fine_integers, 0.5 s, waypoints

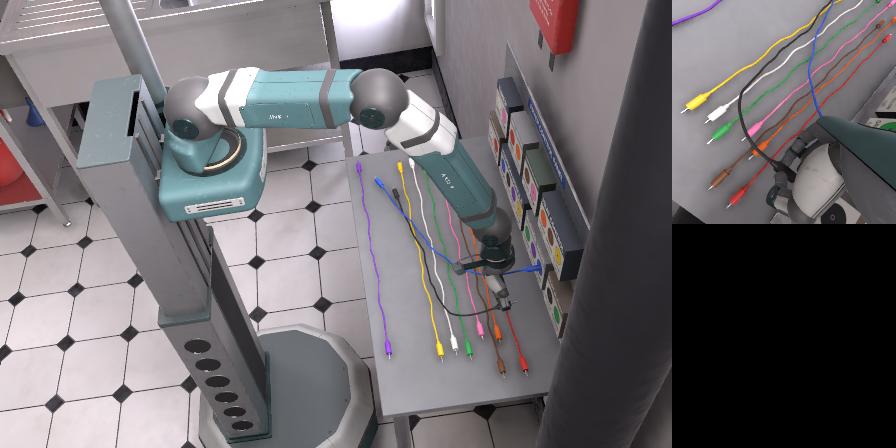R 595 -219 101, 18 -65 -74, 6 76 -65, 2, tips 18 34 107, 19 58 107, 7 45 64. Camera 324 -976 1359, -4 64 -76, 99 -9 -13
59518,-21912,10143,-145,27702,-10287,227,1787,3393,10651,1866,5764,10712,675,4477,6390

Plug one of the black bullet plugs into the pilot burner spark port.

50721,-22752,9117,7204,29310,-10102,0,1780,4218,10236,1947,5048,10326,679,4478,6315
